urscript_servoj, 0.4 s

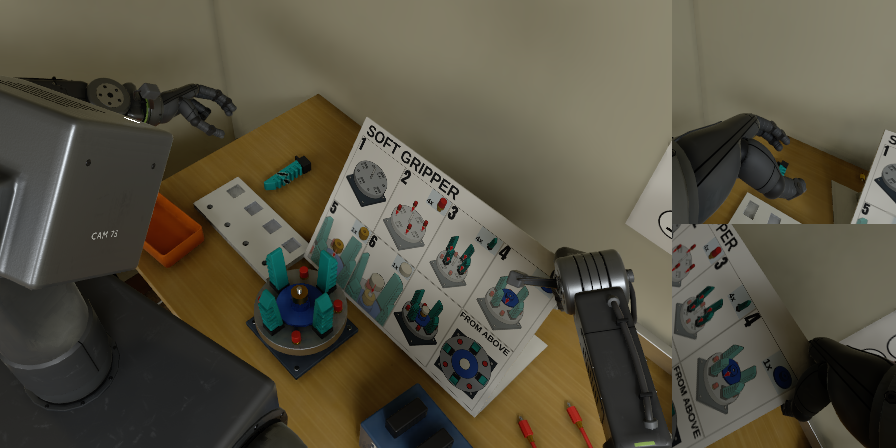R joints 50 55 -54 99 53 -60 27, 579 -262 204, 1 0 -100, 97 22 1, 19, tips -4 23 101, 20 51 104, 7 58 105, -8 36 47, -18 35 43. L joints 86 78 -113 98 148 -2 4, 564 340 240, 34 -75 -57, -91 -41 0, 47, tips 13 -10 104, 20 -69 106, 5 -69 105, -8 -34 55, -18 -33 50. Torso joints 920. Base. Camera -18 -283 998, 52 35 -78, 56 -83 0
servoj([0.8768, 0.9547, -0.9455, 1.7267, 0.9197, -1.0549, 0.4706]) # right
rq_move(196) # right
set_thumb([-0.004, 0.023, 0.101]) # right
set_index([0.020, 0.051, 0.104]) # right
set_middle([0.007, 0.058, 0.105]) # right
set_ring([-0.008, 0.036, 0.047]) # right
set_little([-0.018, 0.035, 0.043]) # right
servoj([1.5083, 1.3655, -1.9725, 1.7120, 2.5820, -0.0374, 0.0629]) # left
rq_move(107) # left
set_thumb([0.013, -0.010, 0.104]) # left
set_index([0.020, -0.069, 0.106]) # left
set_middle([0.005, -0.069, 0.105]) # left
set_ring([-0.008, -0.034, 0.055]) # left
set_little([-0.018, -0.033, 0.050]) # left
set_torso([0.920])
set_base([0.000, 0.000, 0.0000])

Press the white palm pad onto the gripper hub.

servoj([0.8727, 0.9777, -0.9415, 1.7225, 0.9398, -1.0458, 0.4427]) # right
rq_move(243) # right
set_thumb([0.003, 0.039, 0.097]) # right
set_index([0.019, 0.047, 0.103]) # right
set_middle([0.005, 0.049, 0.101]) # right
set_ring([-0.008, 0.035, 0.047]) # right
set_little([-0.018, 0.034, 0.044]) # right
servoj([1.5210, 1.3639, -1.9856, 1.7133, 2.5806, -0.0354, 0.0669]) # left
rq_move(108) # left
set_ring([-0.008, -0.034, 0.056]) # left
set_base([0.000, 0.000, -0.0004])
